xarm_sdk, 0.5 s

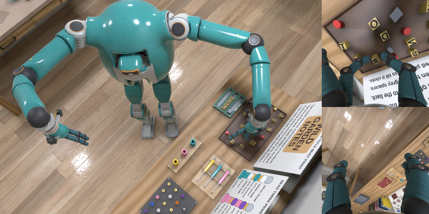R 529 -228 339, 0 0 -100, 0 100 0, 126, tips 0 -75 146, 12 74 147, -12 74 147. L 425 546 55, 2 -4 -100, -32 95 -4, 65, tips 0 21 145, 12 -104 128, -12 -19 147. Base. Camera 910 274 1361, -45 -11 -89, 0 99 -12
right.set_servo_cartesian([529.2, -228.0, 339.1, 180.0, 0.1, -180.0])
right.set_gripper_position(850)
right.move_thumb(0.0, -74.9, 145.6)
right.move_index(11.5, 73.6, 146.7)
right.move_middle(-11.5, 73.6, 146.7)
left.set_servo_cartesian([425.2, 546.5, 55.2, -177.8, 0.3, -161.3])
left.set_gripper_position(439)
left.move_thumb(0.0, 20.9, 145.3)
left.move_index(11.5, -103.5, 127.9)
left.move_middle(-11.5, -19.1, 146.7)
base.move(0.0, 0.0, 0.0)

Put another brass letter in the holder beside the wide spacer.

right.set_servo_cartesian([529.0, -228.1, 339.1, 179.9, 0.1, -180.0])
left.set_servo_cartesian([449.3, 553.8, 49.8, -177.6, 1.1, -151.6])
left.move_thumb(0.0, 21.5, 145.4)
left.move_index(11.5, -103.0, 128.4)
left.move_middle(-11.5, -19.2, 146.7)
base.move(0.0, 0.2, 0.0)
